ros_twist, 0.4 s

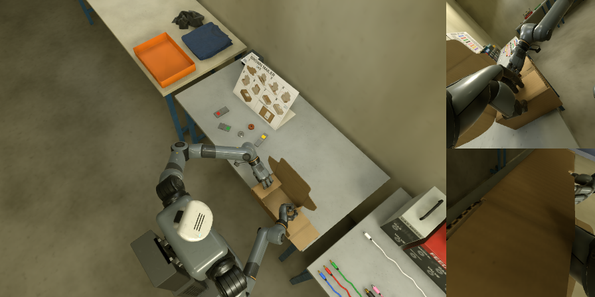R 577 -120 855, 92 -25 -31, 25 97 -2, 0, tips 16 35 108, 24 50 110, 6 45 63, -14 43 56. L 516 97 892, 3 -23 -97, -3 97 -23, 30, tips 17 -31 120, 27 -80 125, 6 -76 124, -15 -76 121. Base. Camera 24 -288 2438, 26 39 -88, 80 -59 -3

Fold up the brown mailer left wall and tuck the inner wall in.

right_twist: {linear: {x: 0.005, y: -0.001, z: 0.012}, angular: {x: 0.01, y: 0.11, z: -0.01}}
right_gripper: {position: 0.000}
right_thumb: {thumb_x: -0.003, thumb_y: -0.001, thumb_z: 0.000}
right_index: {index_x: 0.000, index_y: 0.000, index_z: 0.000}
right_middle: {middle_x: 0.000, middle_y: 0.000, middle_z: 0.000}
right_ring: {ring_x: 0.000, ring_y: 0.000, ring_z: 0.000}
left_twist: {linear: {x: 0.018, y: 0.005, z: 0.066}, angular: {x: -0.08, y: -0.04, z: 0.01}}
left_gripper: {position: 0.047}
left_thumb: {thumb_x: 0.000, thumb_y: -0.013, thumb_z: 0.000}
left_index: {index_x: -0.001, index_y: 0.014, index_z: -0.001}
left_middle: {middle_x: 0.000, middle_y: 0.000, middle_z: 0.000}
left_ring: {ring_x: 0.000, ring_y: 0.000, ring_z: 0.000}
cmd_vel: {linear: {x: 0.000, y: 0.000}, angular: {z: -0.005}}
